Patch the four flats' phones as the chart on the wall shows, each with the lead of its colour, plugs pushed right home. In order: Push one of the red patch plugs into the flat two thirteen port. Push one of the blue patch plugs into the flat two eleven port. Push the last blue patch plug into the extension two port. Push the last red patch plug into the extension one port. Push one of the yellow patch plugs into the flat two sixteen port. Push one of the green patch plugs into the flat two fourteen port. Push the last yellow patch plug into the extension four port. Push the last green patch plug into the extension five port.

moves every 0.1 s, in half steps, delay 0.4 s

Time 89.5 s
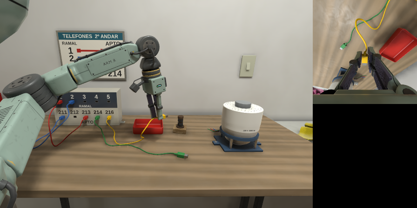C518 R498560398515598509448500585016e412533361

R419490526500462500500e458492474
R419494526498464501500e461494474
R419498526500464503500e464496475
R416498528501462502500e465494474
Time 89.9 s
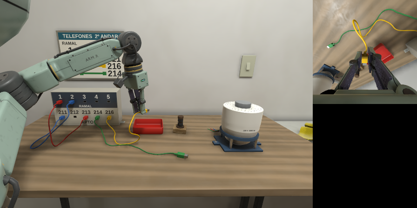C518 R481556404512598513426500568016e402531355

R412498529500462500500e465498474
R412498529500464500500e469498476
R407498530501464502500e472496476
R401498532501464502500e475496476
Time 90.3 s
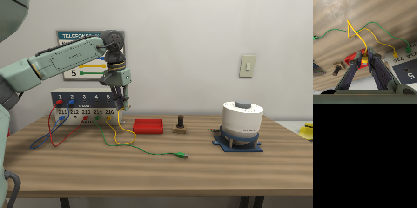C518 R463555409507599516410500544016e393529350

R410500533500468500500e482498483
R418504537500472500500e488500491
R441512542501482502500
R465518544501490502500
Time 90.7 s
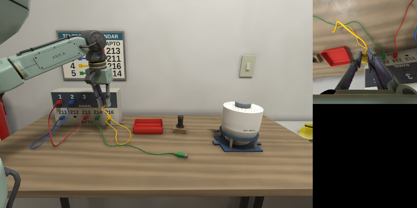C518 R442554416503598517401500517016e386529344

R486516538
R497510530
R500506517
R502502509500500500500
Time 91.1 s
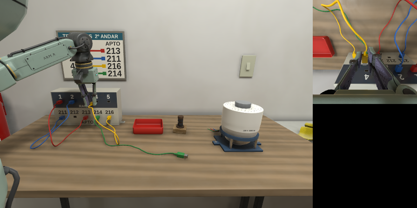C518 R427556425500599517400500499016e383529342

hold
R501500502
hold
hold
